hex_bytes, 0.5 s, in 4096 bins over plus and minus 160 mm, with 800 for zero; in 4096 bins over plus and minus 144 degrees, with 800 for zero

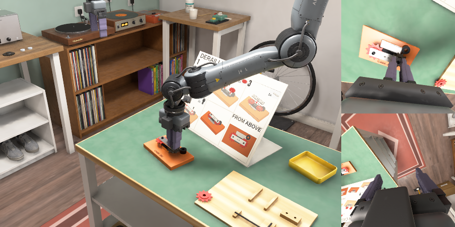R -291 364 1345, 0 100 0, -51 0 86, 94. L 14 636 934, 0 100 0, 74 0 -67, 14. Base. Camera 1539, 0 49 87, 100 0 0

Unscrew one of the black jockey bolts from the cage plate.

8008008008008008000008037F98018027FFB92DA0800800800
